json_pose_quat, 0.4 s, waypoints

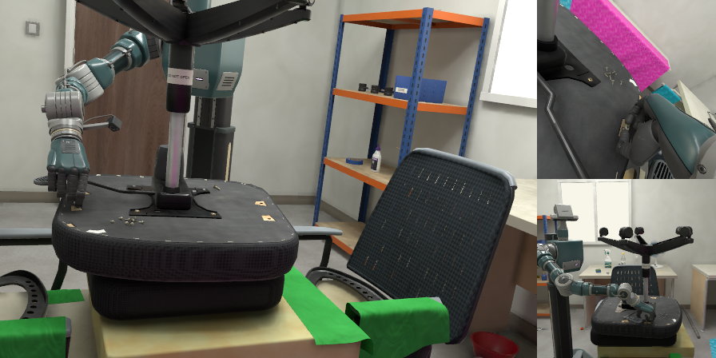R 695 139 819, 6 6 -100, 64 76 9, 5, tips 19 32 106, 18 60 109, 7 44 73, -10 41 66, -22 40 59. Camera 1526 888 1144, -91 -37 -21, -40 91 11
{"arm": {"position": [0.695, 0.139, 0.819], "rotation": [0.020, 0.345, 0.938, 0.039], "gripper": 0.005, "thumb": [0.019, 0.032, 0.106], "index": [0.018, 0.060, 0.109], "middle": [0.007, 0.044, 0.073], "ring": [-0.010, 0.041, 0.066], "little": [-0.022, 0.040, 0.059]}}

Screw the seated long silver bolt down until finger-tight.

{"arm": {"position": [0.695, 0.139, 0.818], "gripper": 0.000, "thumb": [0.010, 0.036, 0.106], "index": [0.027, 0.055, 0.108], "middle": [0.007, 0.044, 0.074], "ring": [-0.010, 0.041, 0.065]}}
